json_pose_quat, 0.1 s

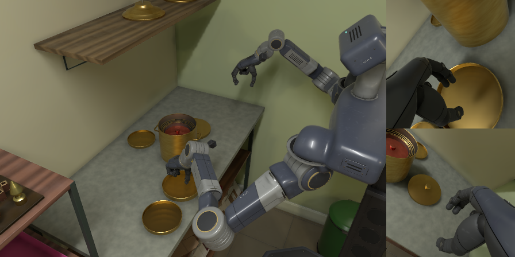R 544 -269 288, 0 1 -100, 97 25 0, 54, tips 15 12 125, 24 81 125, 6 81 125, -10 40 66, -21 39 59. L 543 193 64, -2 0 -100, -98 19 2, 45, tips 15 -17 125, 24 -77 125, 7 -77 125, -10 -40 66, -21 -39 60. Base. Camera -68 898 970, 50 -64 -58, -80 -61 -1
{"right": {"position": [0.544, -0.269, 0.288], "rotation": [0.003, -0.613, -0.790, -0.001], "gripper": 0.054, "thumb": [0.015, 0.012, 0.125], "index": [0.024, 0.081, 0.125], "middle": [0.006, 0.081, 0.125], "ring": [-0.010, 0.040, 0.066], "little": [-0.021, 0.039, 0.059]}, "left": {"position": [0.543, 0.193, 0.064], "rotation": [0.007, 0.637, -0.771, -0.008], "gripper": 0.045, "thumb": [0.015, -0.017, 0.125], "index": [0.024, -0.077, 0.125], "middle": [0.007, -0.077, 0.125], "ring": [-0.010, -0.040, 0.066], "little": [-0.021, -0.039, 0.060]}, "base": [0.000, 0.000, 0.000]}

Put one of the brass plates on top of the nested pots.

{"right": {"position": [0.545, -0.269, 0.288], "thumb": [0.015, 0.013, 0.125], "middle": [0.006, 0.082, 0.125], "little": [-0.021, 0.040, 0.059]}, "left": {"position": [0.543, 0.193, 0.061], "rotation": [0.011, 0.637, -0.771, -0.011], "gripper": 0.079, "thumb": [0.015, 0.001, 0.124], "index": [0.024, -0.094, 0.125], "middle": [0.007, -0.094, 0.125], "little": [-0.022, -0.039, 0.059]}}
